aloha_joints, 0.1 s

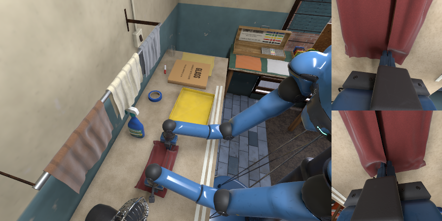R joints -13 27 76 0 -102 -75, 584 -98 859, 1 0 -100, 100 -3 1, 7. L joints -6 26 77 0 -103 -86, 588 164 858, 0 0 -100, -100 3 0, 2. Torso joints 691. Base. Camera 449 448 1845, 18 -64 -75, -97 -26 -1
[-0.100, 0.456, 1.346, 0.001, -1.802, -1.500, 0.02, -0.231, 0.472, 1.320, -0.006, -1.787, -1.311, 0.07, 0.691, 0.000, 0.000, 0.000]

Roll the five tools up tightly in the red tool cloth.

[-0.100, 0.457, 1.352, 0.001, -1.810, -1.500, 0.00, -0.231, 0.474, 1.326, -0.006, -1.795, -1.311, 0.08, 0.691, 0.000, 0.000, 0.000]
